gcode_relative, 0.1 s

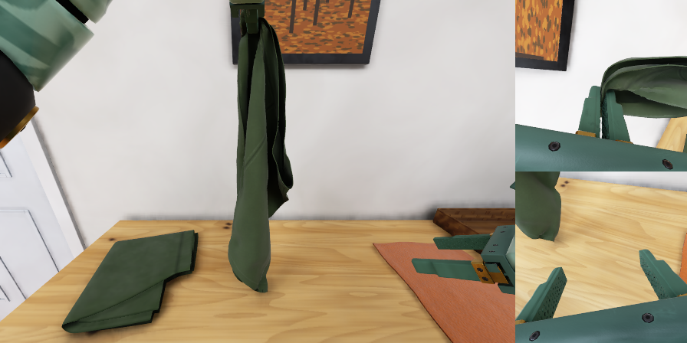R 473 -304 1032, 67 42 -61, 53 -85 0, 87. L 634 10 1414, 93 -4 -36, -36 2 -93, 5. Base. Head 0 20. Camera 223 0 1274, 94 0 -34, 0 -100 0

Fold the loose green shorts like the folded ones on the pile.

T2 G91 G1 X0.0 Y0.0 Z0.0 A0.0 B0.0 C0.0 S0.0
